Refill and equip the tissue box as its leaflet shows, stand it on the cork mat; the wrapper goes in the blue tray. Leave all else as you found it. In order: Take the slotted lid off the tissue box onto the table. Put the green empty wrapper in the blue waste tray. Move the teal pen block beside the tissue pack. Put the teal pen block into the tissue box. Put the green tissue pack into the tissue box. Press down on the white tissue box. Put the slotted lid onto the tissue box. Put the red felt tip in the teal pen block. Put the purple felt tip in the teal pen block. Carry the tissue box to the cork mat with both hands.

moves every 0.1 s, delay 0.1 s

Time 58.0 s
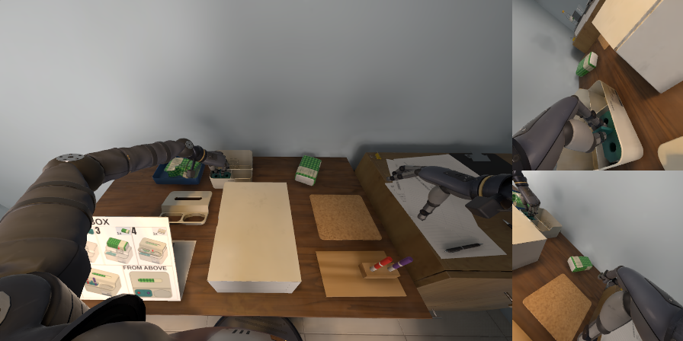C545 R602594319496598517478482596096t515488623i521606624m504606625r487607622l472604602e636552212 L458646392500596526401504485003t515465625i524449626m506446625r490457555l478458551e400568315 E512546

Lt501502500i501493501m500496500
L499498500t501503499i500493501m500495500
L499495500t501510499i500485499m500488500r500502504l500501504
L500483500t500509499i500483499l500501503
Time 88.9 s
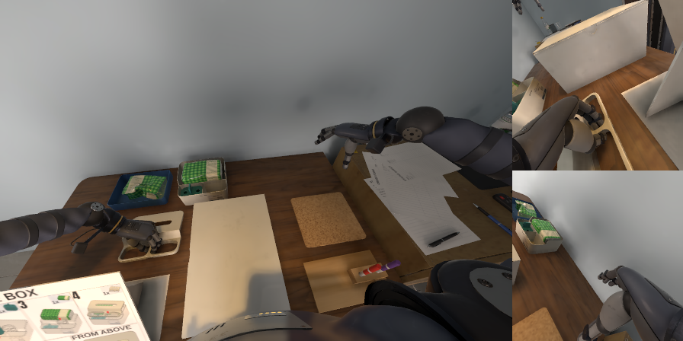C548 R560593353490598514443482580096t515488623i521606624m504606625r487607622l472604602e633551267 L403663300505596473401501484007t515464625i524442625m507443626r490460566l479461560e367562257 E489549

Lt502480491i498507496m499511494
Lt502483494i499506498m499510495r500500497l501500497
Lt502482493i499507498m499512495r500500497l500500498
Lt502479491i499509497m499513494r500500497l500500498
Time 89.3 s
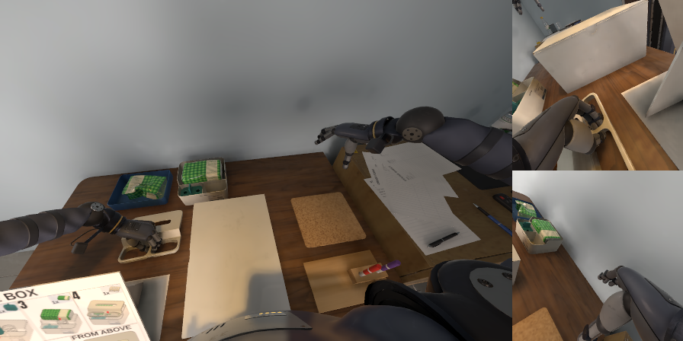C548 R560593353490598514443482580096t515488623i521606624m504606625r487607622l472604602e633551267 L403663300505596473401501484004t516462624i523443624m506444625r490460562l479461556e367562257 E489549

Lr500500497l500500498
Lt501483495
Lt501482495
hold
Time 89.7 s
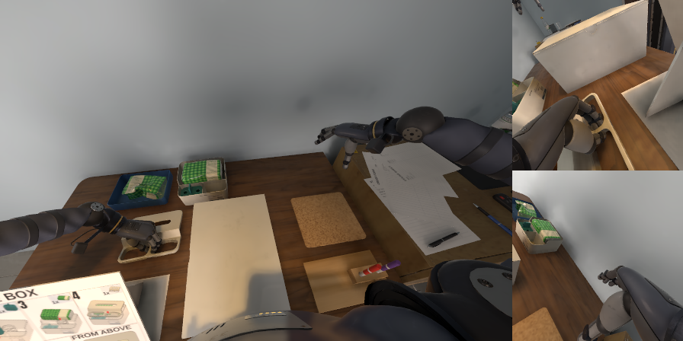C548 R560593353490598514443482580096t515488623i521606624m504606625r487607622l472604602e633551267 L403663300505596473401501484004t515463625i523444624m507445625r491460560l479461554e367562257 E489549

Lt502481493m499511494
hold
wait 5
L500486500
L500471500
